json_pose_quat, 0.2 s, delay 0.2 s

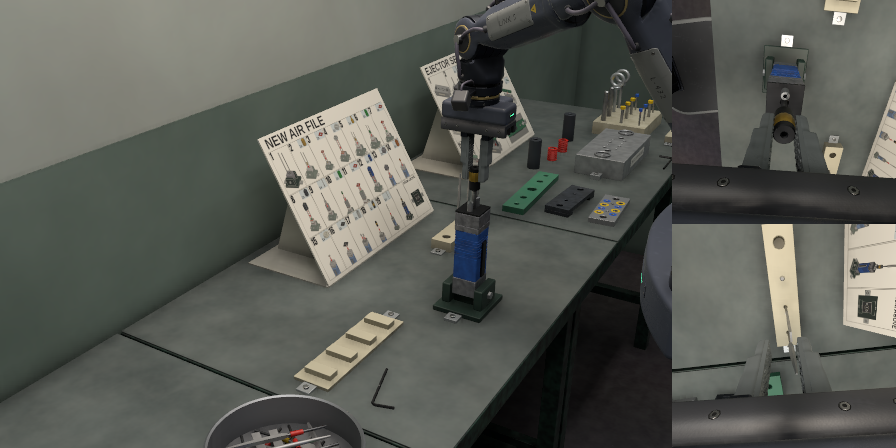R 530 -260 173, 5 6 -100, 98 -21 4, 24. L 458 59 249, 0 0 -100, 98 -19 0, 18. Base. Camera 179 1306 721, 36 -84 -41, -92 -39 -2
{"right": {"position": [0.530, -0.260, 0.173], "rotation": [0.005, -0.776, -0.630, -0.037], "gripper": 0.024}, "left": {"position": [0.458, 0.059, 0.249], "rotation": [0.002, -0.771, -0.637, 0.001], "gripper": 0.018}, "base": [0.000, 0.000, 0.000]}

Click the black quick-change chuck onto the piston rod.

{"right": {"position": [0.529, -0.260, 0.173]}, "left": {"position": [0.457, 0.060, 0.239], "rotation": [0.001, -0.771, -0.637, 0.001], "gripper": 0.012}}
